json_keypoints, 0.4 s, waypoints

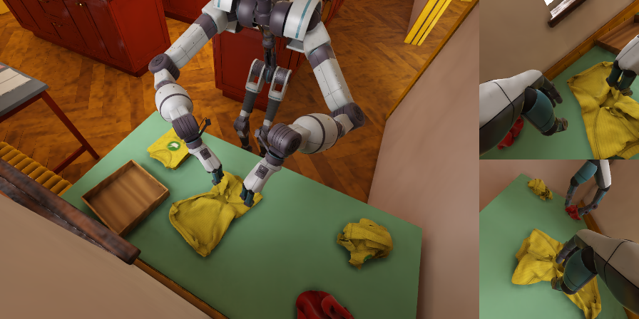R 794 129 115, 1 1 -100, 37 93 1, 36, tips 22 30 153, 30 87 155, 6 86 155. L 830 339 200, 1 0 -100, -99 14 -1, 39, tips 22 -28 153, 30 -88 154, 6 -87 154. Base. Camera 1206 466 974, -51 -26 -82, -48 88 2
{"right": {"points": [793.1, 128.2, 234.7, 783.9, 103.3, 114.4, 804.3, 155.2, 115.0], "thumb": [21.6, 30.1, 153.1], "index": [29.6, 86.5, 154.5], "middle": [5.7, 86.1, 154.7]}, "left": {"points": [828.9, 339.0, 319.6, 800.3, 343.1, 199.4, 859.0, 334.8, 199.8], "thumb": [21.7, -28.0, 153.1], "index": [29.9, -87.9, 154.4], "middle": [5.5, -87.4, 154.4]}, "base": [0.0, 0.0, 0.000]}

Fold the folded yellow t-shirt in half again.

{"right": {"points": [779.2, 163.7, 181.2, 780.0, 137.2, 60.9, 780.1, 193.2, 61.6], "thumb": [21.7, 29.9, 153.1], "index": [29.6, 86.6, 154.5], "middle": [5.7, 86.0, 154.8]}, "left": {"points": [828.6, 339.4, 319.5, 800.1, 343.3, 199.2, 859.2, 335.0, 199.8], "thumb": [21.7, -27.4, 153.4], "index": [29.9, -87.6, 154.7], "middle": [5.5, -87.2, 154.3]}}
